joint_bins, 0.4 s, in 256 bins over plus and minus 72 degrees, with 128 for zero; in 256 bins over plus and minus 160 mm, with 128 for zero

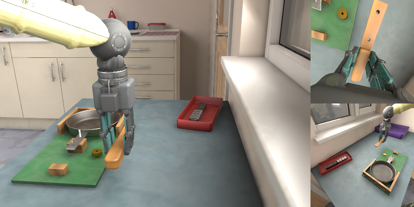R joints 150 44 21 103 -54 -67 132, 711 -402 108, 1 0 -100, 96 -27 1, 31. Torso joints 403. Camera 717 -999 409, 13 93 -33, 99 -14 -3

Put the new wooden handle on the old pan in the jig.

136 125 128 146 128 133 142 50 128
